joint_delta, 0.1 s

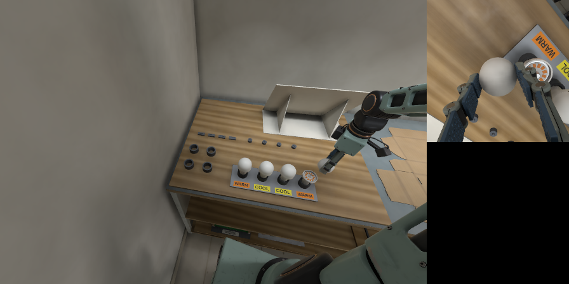R joints 47 33 39 108 -27 48 -62, 482 -129 132, 1 0 -100, -93 37 -1, 54. Torso joints 381. Base. Camera -7 161 693, 61 22 -77, 34 -94 0

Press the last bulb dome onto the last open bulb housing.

R497454518563524483523489 B500500500
